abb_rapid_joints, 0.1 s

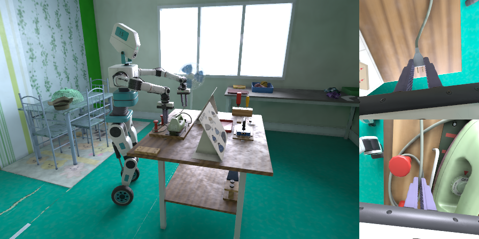R joints 96 61 -112 114 -94 74 -20, 405 -287 75, 0 0 -100, 96 -29 0, 7. L joints 86 36 -99 72 -92 75 -74, 582 253 73, 8 1 -100, -93 36 -7, 26. Torso joints 387. Base. Camera 480 -2008 679, 2 95 -32, 100 -2 0
T_ROB_R: MoveAbsJ [95.5,60.9,-111.6,113.8,-94.4,74.0,-20.0], vmax, fine, tool0;
T_ROB_R: g_MoveTo 6.6;
T_ROB_L: MoveAbsJ [86.2,36.1,-99.1,71.7,-92.4,74.9,-74.3], vmax, fine, tool0;
T_ROB_L: g_MoveTo 26.2;
Set_torso [387.2];
Set_base [0.0,0.0,0.0];

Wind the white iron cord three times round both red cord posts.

T_ROB_R: MoveAbsJ [95.5,60.9,-111.3,113.9,-94.3,73.3,-20.2], vmax, fine, tool0;
T_ROB_R: g_MoveTo 0.0;
T_ROB_L: MoveAbsJ [86.2,36.1,-99.1,71.7,-92.5,74.8,-74.4], vmax, fine, tool0;
T_ROB_L: g_MoveTo 16.6;
Set_base [0.0,0.2,0.0];
